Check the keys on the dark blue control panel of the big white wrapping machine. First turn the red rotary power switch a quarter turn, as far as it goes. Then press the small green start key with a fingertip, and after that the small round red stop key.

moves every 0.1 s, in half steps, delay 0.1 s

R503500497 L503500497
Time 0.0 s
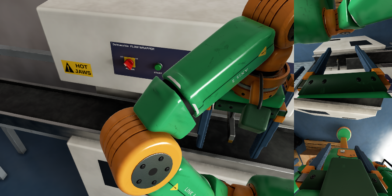C542 R573582316499600499596500473080e606546285 L536582307500600500404500527080e499549285

L500500500499494496500
L499502506498486489496
R500500498 L496504509498480483500e467522517
L495504511497474477500e460530524
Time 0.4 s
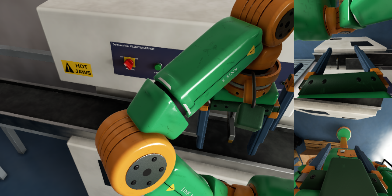C542 R573582316499600499596500473080e606546285 L535583308506600499402506520076e498550285

L495504515495472474500e462532516
L495504515495472476496
L495502513495472476500
L497502516495474476500
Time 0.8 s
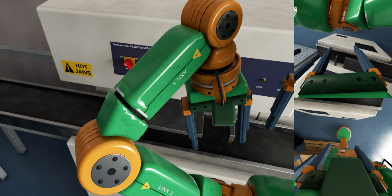C542 R572582316500600499596500473080e606546285 L534584312525597498403525499072e489557289

L496502518493474476500
L494502517491474475496
L492502519491474475500
L492502519491474475500
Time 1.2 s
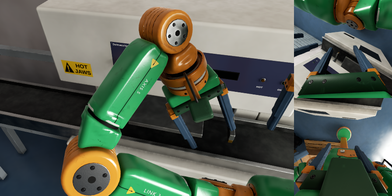C542 R573582316499600499596500473080e606546285 L532584316544590499412543478068e482565291

L493502521489474475500
L493500521489476475495
L493500521489476475500
L491500523487476475500
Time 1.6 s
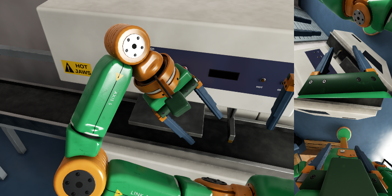C542 R572582316499600499596500473080e606546285 L530584322561579502429556458063e477576294

L492500519488480479500
L495500513493486486500
L498500510494488490500
L500500508493490492497e506530536
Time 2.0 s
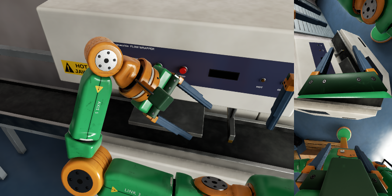C542 R572582316500600499596500473080e606545285 L528584326572569505444562445063e476588302

Re495504503 L498500510494490490500e503524515
Re495500503 L493500515491484484500e501530506
L487500522485476476497e502540509
Re498500500 L484502527481474473500e503544507
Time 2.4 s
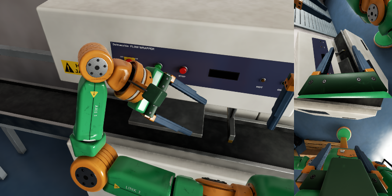C542 R573582316499600499596500473080e606546285 L527585329578562508457563436057e477593307

L485502530483478476500
L489500530483478476500
L490500528482476478496
L488500528482476478500
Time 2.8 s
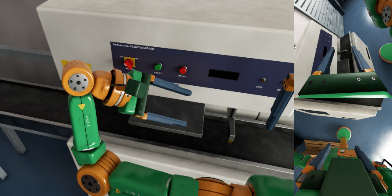C542 R572582316500600499596500473080e606546285 L523585337587547515482559421053e478602309

L487502530482476478500e502524492
L485502531482476480500e499520485
L483502531482476480496e499518485
L485502531482476480500e502520490
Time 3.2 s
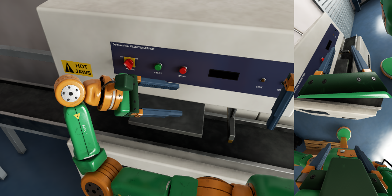C542 R573582316499600499596500473080e606545285 L520585344590535525506548413049e479608308

L484504533482476480500e504520493
L482504535482474480500
L482504533480474479495
L482506533480474479500
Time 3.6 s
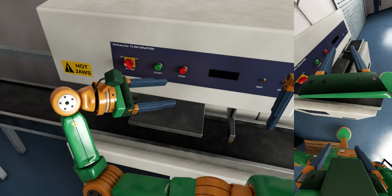C542 R573582316500600499596500473080e606545285 L515586352589524538530532410044e479613306

L480506534482474480500
L480506536482474480500
L480508536482474480496
L478510536484474480500
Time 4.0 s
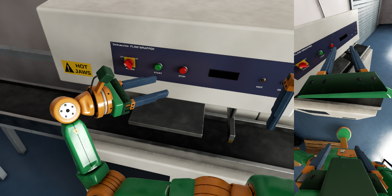C542 R573582316500600499596500473080e606545285 L511588361584517551550512414040e481617305

L478508536484472480500
L477510538484472480500
L475512538484472480496
L475512538484472480500
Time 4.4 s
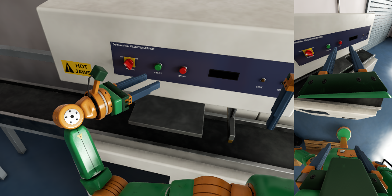C542 R573582316500600499596500473080e606545285 L505590369575512566567492426036e482620303

L473512537486472479500
L474512535487472477500
L474514535487472477496
L474514535489474477500
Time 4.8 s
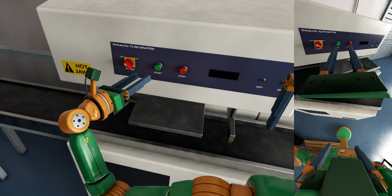C542 R573582316500600499596500473080e606545285 L499593378561508579577472443032e483624302

L474516535491474475500
L472516535491474475500
L472518533492474474500
L472518533492474472500
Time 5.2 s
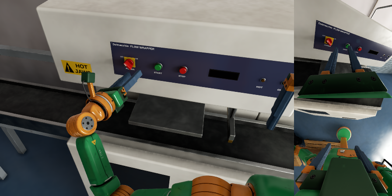C542 R573582316500600499596500473080e606545285 L493597387546505588579453461032e486627301

L473518531494476472500
L475516527493478474500
L478514524495480476500
L484510517498486481500
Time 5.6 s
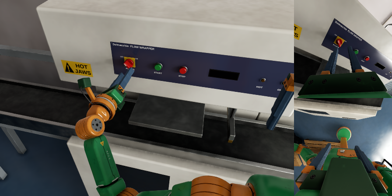C542 R573582316500600499596500473080e606545285 L487601394531501595573435477032e488630301

L490506508499492487500
L496504501
L500500498500498498500
hold
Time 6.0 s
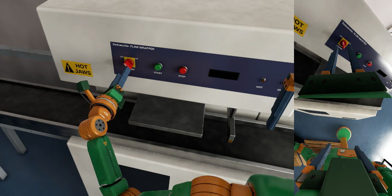C542 R573582316500600499596500473080e606545285 L485603397526500597568429481032e489631302

hold
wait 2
L503498495
hold
L503498495
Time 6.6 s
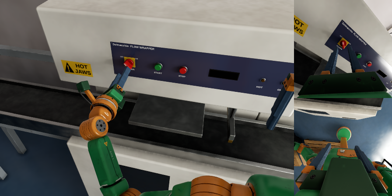C542 R573582316500600499596500473080e606545285 L485602396526500597568429482032e490632302

hold
hold
L508498518500500502500
L514498538
L515498544
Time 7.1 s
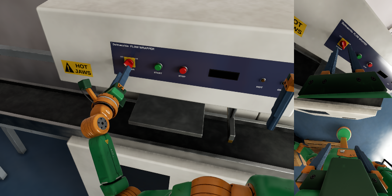C542 R573582316500600499596500473080e606545285 L486602399526500597569429482032e489631303

L514498540500500500500
L510498527
L507498514500500500468
L505496505502500502500
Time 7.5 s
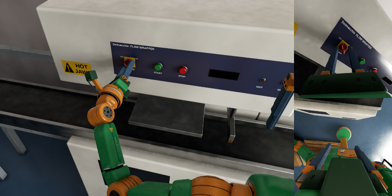C542 R573582316500600499596500473080e606545285 L488602408526501596568429482032e489628308

L502498498503500507500
L503498497507500526500
L503498497512500548500
L503498497519500572500
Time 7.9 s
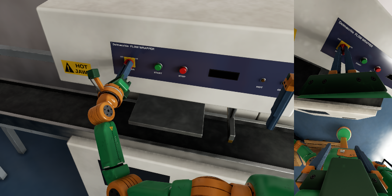C542 R572582316500600499596500473080e606545285 L488602408527500596577440479009e489628309

L503498497525498592500
L503498497526498602500
L503498497526498602500
L503498497525498600500
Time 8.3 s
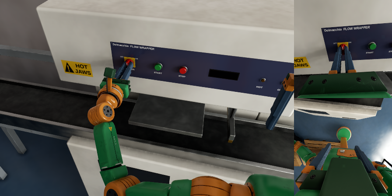C542 R572582316500600499596500473080e606545285 L488602408527499596595517473009e488627308

L503498497522498593500e498496502
L503498497518498574500
L503498497513496554500
L503498497507496532500
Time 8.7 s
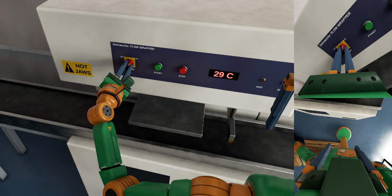C542 R572582316500600499596500473080e606545285 L488602408527500596573566480009e487626308

L503498497505498515500
hold
L503498497502498509500
hold
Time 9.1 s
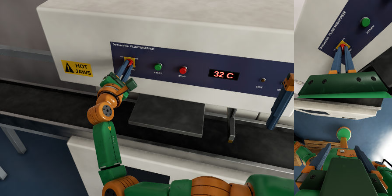C542 R572582316500600499596500473080e606545285 L488602408527500596567572481009e487626308

hold
hold
L503498497503498505519
hold
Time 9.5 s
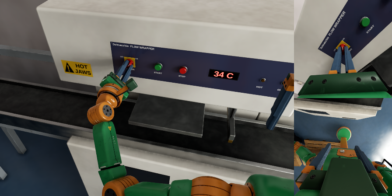C542 R572582316500600499596500473080e606545285 L488602408527500596566572481009e487626308

L503498497501498504500
hold
L499498494
L497498479
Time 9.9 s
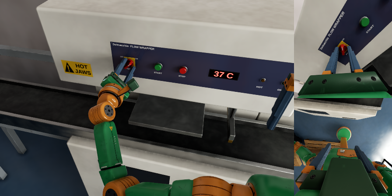C542 R573582316500600499596500473080e606545285 L488602408526500596565574482028e487626308

L498498465
L509498459
L526498459500500500472
L555498463
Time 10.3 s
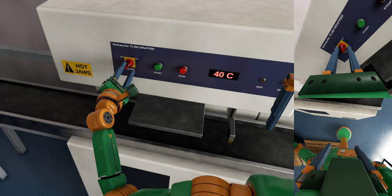C542 R572582316500600499596500473080e606545285 L489602402526500597565574483028e487628303

L580498471
L592500484
L587500495
L566498508502504500500
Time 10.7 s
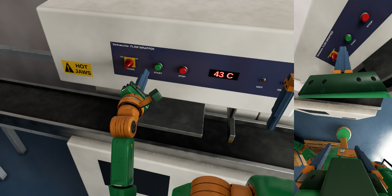C542 R573582316500600499596500473080e606546285 L505602397525501597565574483000e490633299

L543496518
L524498522
L512500519
L507498514
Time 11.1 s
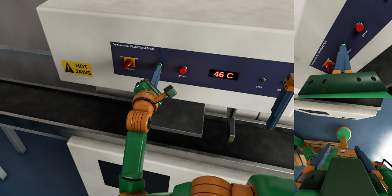C542 R572582316500600499596500473080e606546285 L512602402526500597565574483000e493634304

L508498510
hold
L506500510
hold
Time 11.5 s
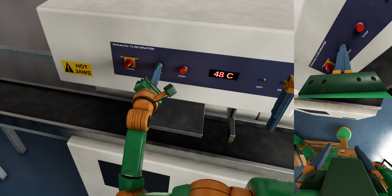C542 R572582315500600500596500473080e606546285 L512602402526500596565574482000e493634305

hold
L503500495
L500498480
L511498470
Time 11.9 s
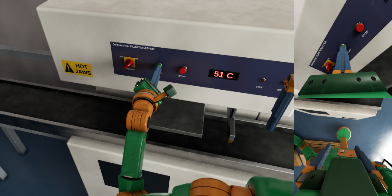C542 R572582316500600499596500473080e606545285 L512602401526500596565574482000e493634304

L525498462
L545498463
L563498467
L568498478
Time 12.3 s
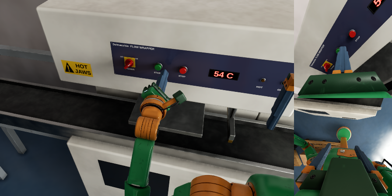C542 R573582316500600499596500473080e606545285 L519602395526500597565574483000e495637301

L565500492
L548500505
L530500511
L517498514
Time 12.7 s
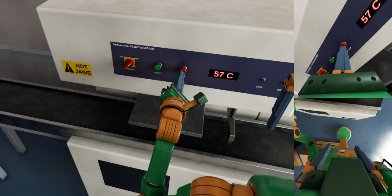C542 R573582316500600499596500473080e606546285 L531602394526500597565574483000e503641305

L511498515
L508498512
L506500510
L506500512
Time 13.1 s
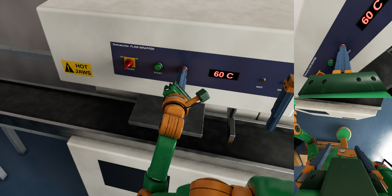C542 R572582315500600500596500473080e606546285 L532602397526500597565574483000e505641308

hold
hold
hold
L500500490
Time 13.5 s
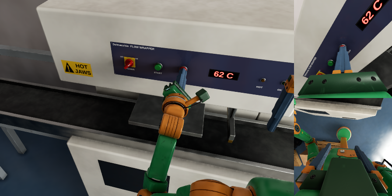C542 R572582315500600500596500473080e606546285 L532602397526500596565574482000e505641308

L490500469500500500540
L464500451500500500540
L436498439500500498540
L425494442500500500540
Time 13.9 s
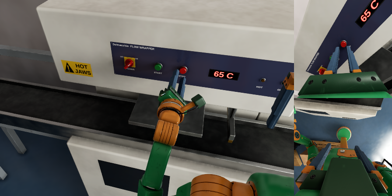C542 R573582317499600499596500473080e606546285 L527603390527500596565574482034e501641302

L429494458502500500538
L459496481502498500500
L488500497
hold
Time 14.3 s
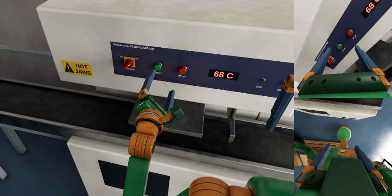C542 R572582315500600499596500473080e606546285 L514602383526500596565574482080e494638290

L504500501
hold
hold
L498498491
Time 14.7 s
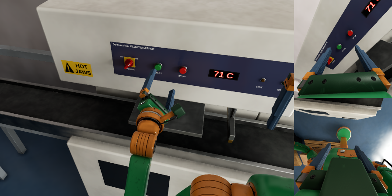C542 R573582316499600499596500473080e606546285 L515602384526500597565574483080e494638290

hold
L501498496
hold
hold
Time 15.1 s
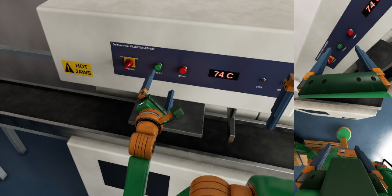C542 R573582316500600499596500473080e606546285 L514602383526500597565574483080e494638289

hold
hold
hold
hold
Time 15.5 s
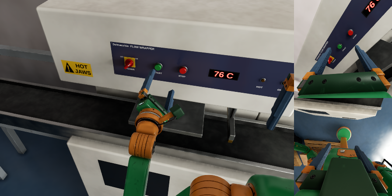C542 R573582316500600499596500473080e606546285 L514602383526500597565574483080e494638289

hold
hold
hold
hold
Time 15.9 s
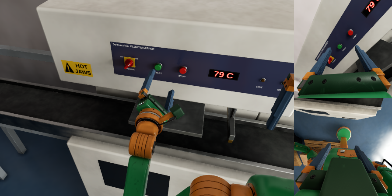C542 R573582316500600499596500473080e606546285 L514602383526500597565574483080e494638289

hold
hold
hold
hold
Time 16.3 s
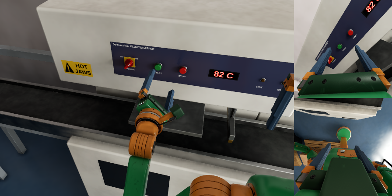C542 R573582316500600499596500473080e606546285 L514602383526500597565574483080e494638289

hold
